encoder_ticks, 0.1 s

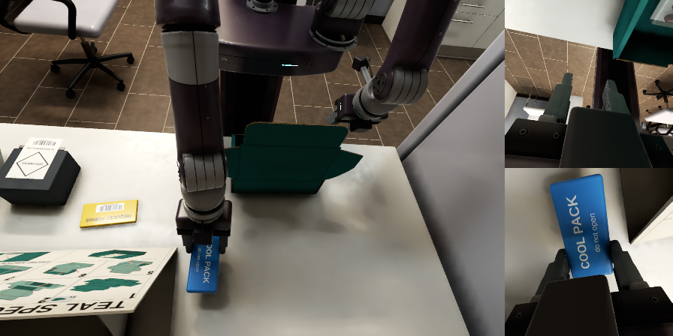R joints -10 54 11 81 -5 22 15, 573 -110 58, 21 0 -98, 0 -100 0, 58. L joints 2 26 15 119 -2 48 0, 288 202 153, -46 0 -89, 1 -100 -1, 44. Torso joints 680. Base. Camera 744 -71 607, -56 9 -83, 1 99 10
1938,2668,2168,2965,1986,2302,2215,58,2072,2344,2216,3396,2030,2593,2044,44,680,0,0,2048

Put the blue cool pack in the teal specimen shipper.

1950,2586,2170,3026,2009,2319,2157,53,2072,2344,2216,3397,2030,2592,2045,44,680,0,0,2048
